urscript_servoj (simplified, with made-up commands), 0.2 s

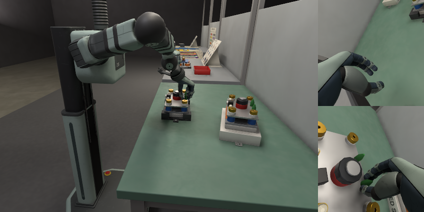R joints 110 29 70 123 52 23 -35, 448 -29 936, 1 0 -100, 83 56 1, 14, tips 12 27 104, 19 51 105, 6 54 105, -8 36 48. L joints 138 101 74 125 83 -6 -81, 373 392 1017, 1 0 -100, -94 33 -1, 24, tips 13 -21 104, 20 -57 106, 5 -58 105, -8 -34 55. Torso joints 724. Base. Camera 429 -935 1248, -11 92 -37, 99 12 1
right: servoj([1.9147, 0.5083, 1.2239, 2.1404, 0.9082, 0.3965, -0.6111])
right: rq_move(212)
right: set_thumb([0.012, 0.027, 0.104])
right: set_index([0.019, 0.051, 0.105])
right: set_middle([0.006, 0.054, 0.105])
right: set_ring([-0.008, 0.036, 0.048])
left: servoj([2.4156, 1.7577, 1.2855, 2.1808, 1.4503, -0.1071, -1.4195])
left: rq_move(178)
left: set_thumb([0.013, -0.021, 0.104])
left: set_index([0.020, -0.057, 0.106])
left: set_middle([0.005, -0.058, 0.105])
left: set_ring([-0.008, -0.034, 0.055])
set_torso([0.724])
set_base([0.000, 0.000, 0.0000])

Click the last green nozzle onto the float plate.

right: rq_move(175)
right: set_thumb([0.012, 0.022, 0.104])
right: set_index([0.019, 0.058, 0.105])
right: set_middle([0.006, 0.059, 0.105])
right: set_ring([-0.008, 0.034, 0.052])
